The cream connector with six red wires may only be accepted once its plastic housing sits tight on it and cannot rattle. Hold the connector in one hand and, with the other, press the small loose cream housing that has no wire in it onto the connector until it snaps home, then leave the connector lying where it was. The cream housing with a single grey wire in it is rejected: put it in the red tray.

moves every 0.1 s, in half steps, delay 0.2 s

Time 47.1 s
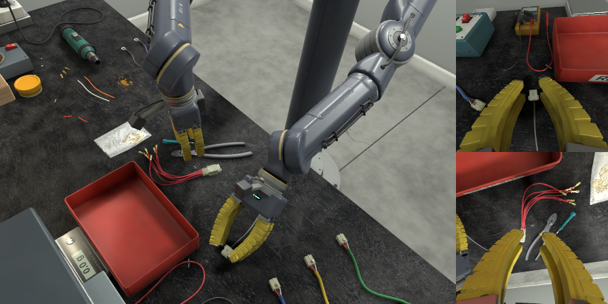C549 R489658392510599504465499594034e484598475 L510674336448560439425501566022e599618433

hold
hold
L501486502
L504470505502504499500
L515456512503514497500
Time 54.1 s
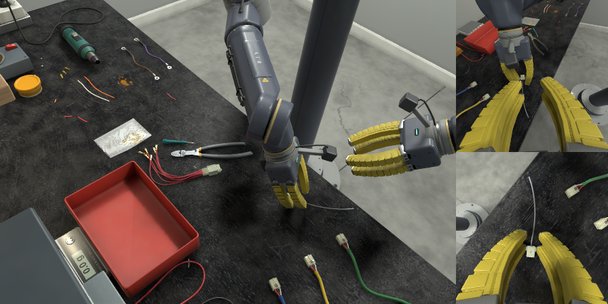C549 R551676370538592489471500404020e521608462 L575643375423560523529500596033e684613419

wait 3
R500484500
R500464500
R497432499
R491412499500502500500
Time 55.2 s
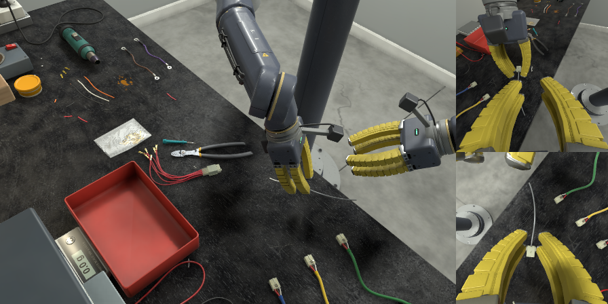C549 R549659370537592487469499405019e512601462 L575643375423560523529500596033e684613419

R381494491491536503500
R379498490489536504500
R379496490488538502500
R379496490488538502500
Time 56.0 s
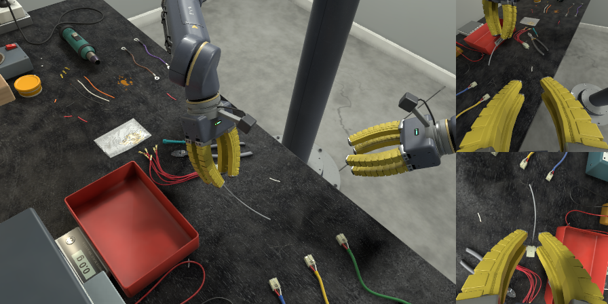C549 R504653366521590461429486431019e485601475 L575643375423560523529500596033e684613419

R379496490482536497500
R377496491482536496500
R380498489482534496500
R387502489484532495500
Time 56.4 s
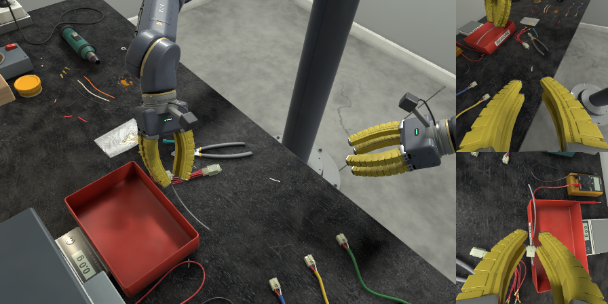C549 R479652364511584447414482453019e477605481 L575643375423560523529500596033e684613419

R407520493486526496500
R433540495489520497500
R465562497493512498500
R486572496
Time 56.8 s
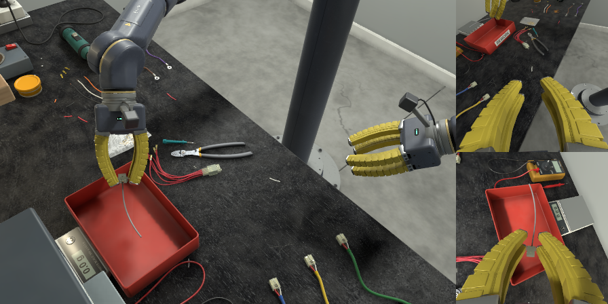C549 R456653362502577437405482475019e475606483 L575643375423560523529500596033e684613419

R499570498
R500554500
R500534500
R500520500
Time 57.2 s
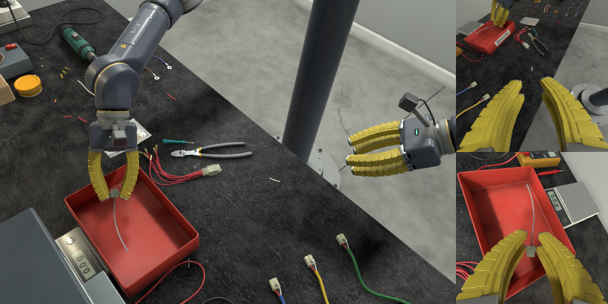C549 R451666362499575434404482480019e480612481 L575643375424560523529500596033e684613419

hold
R502502499
hold
hold
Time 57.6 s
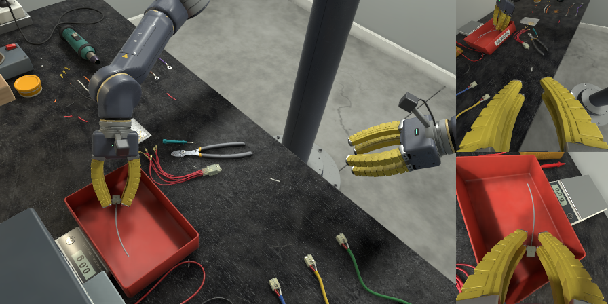C549 R451671362499575434404482480019e483613480 L575643375424560523529500596033e684613419

hold
R500500500500500500513
hold
hold
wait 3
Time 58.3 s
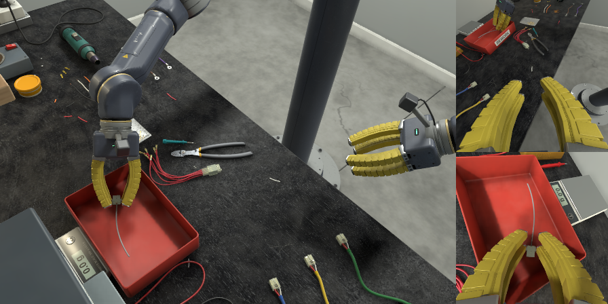C549 R451671362499575434404482480019e483613480 L575643375424560523529500596033e684613419

R500498500
R500486500
R500468500
R500440500
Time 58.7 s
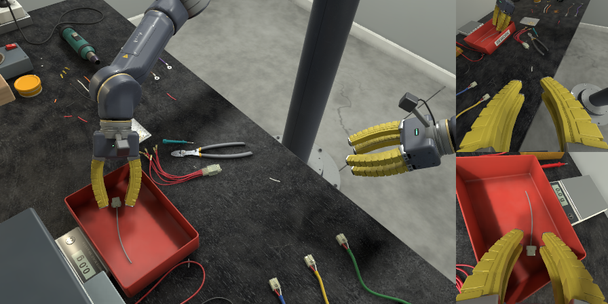C549 R451671362499575434404482480033e483613480 L575643375424560523529500596033e684613419

R499418503
R502402506
R504402513e455472530
R511412526
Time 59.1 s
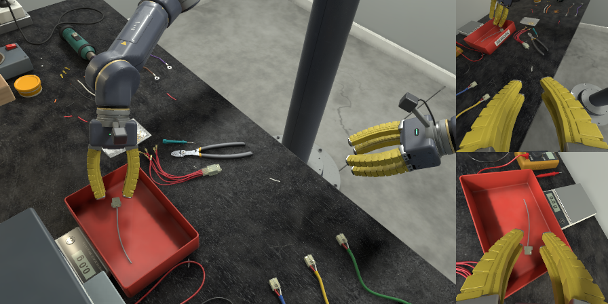C549 R451660362499575434404482481033e477609483 L575643375423560523529500596033e684613419

R515428539
R515454539
R513472532
R510490518
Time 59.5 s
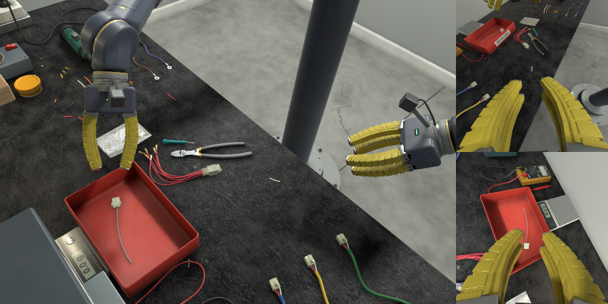C549 R453644365499575434404481481033e467605491 L575643375423560523529500596033e684613419

hold
hold
hold
hold
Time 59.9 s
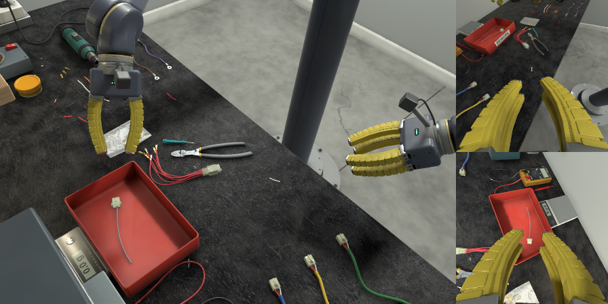C549 R455639371499575434404482481033e463604495 L575643375423560523529500596033e684613419

hold
hold
hold
hold
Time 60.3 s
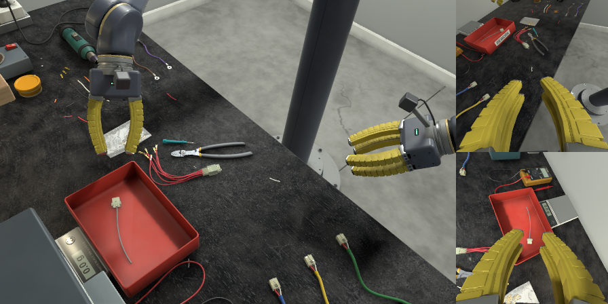C549 R455639371499575434404482480033e463604495 L575643375424560523529500596033e684613419

hold
hold
hold
hold
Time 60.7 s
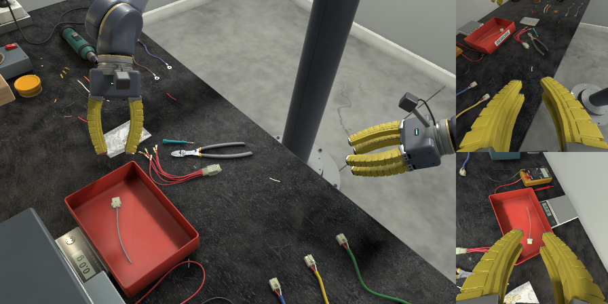C549 R455639371499575434404482480033e463604495 L575643375424560523529500596033e684613419

done
